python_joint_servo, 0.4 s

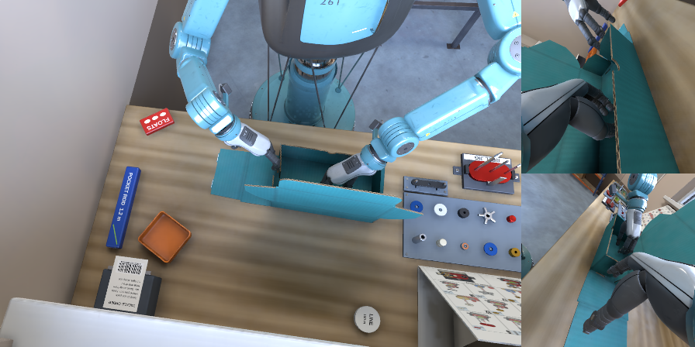R joints 12 29 2 118 58 -91 -41, 409 -248 54, -1 -1 -100, 50 87 -2, 96, tips 15 -12 123, 21 101 126, 4 106 126. L joints 84 16 -109 83 62 -23 -1, 520 -47 20, 27 -3 -96, -16 98 -8, 27, tips 15 -26 124, 21 -68 125, 4 -68 125. Torso joints 269. Base. Camera 785 -275 969, -33 4 -94, 11 99 0
right.servo_j([0.204, 0.498, 0.031, 2.052, 1.013, -1.589, -0.707])
right.gripper.move(0.096)
right.move_thumb(0.015, -0.012, 0.123)
right.move_index(0.021, 0.101, 0.126)
right.move_middle(0.004, 0.106, 0.126)
left.servo_j([1.472, 0.273, -1.902, 1.446, 1.079, -0.408, -0.020])
left.gripper.move(0.027)
left.move_thumb(0.015, -0.026, 0.124)
left.move_index(0.021, -0.068, 0.125)
left.move_middle(0.004, -0.068, 0.125)
torso.move(0.269)
base.move(0.000, 0.000, 0.000)

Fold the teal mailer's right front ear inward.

right.servo_j([0.211, 0.431, -0.088, 2.130, 0.900, -1.580, -0.598])
right.move_index(0.021, 0.107, 0.124)
right.move_middle(0.004, 0.107, 0.125)
left.servo_j([1.453, 0.276, -1.909, 1.435, 1.078, -0.391, -0.024])
left.gripper.move(0.035)
left.move_thumb(0.027, -0.019, 0.125)
left.move_index(0.021, -0.069, 0.125)
left.move_middle(0.004, -0.069, 0.125)
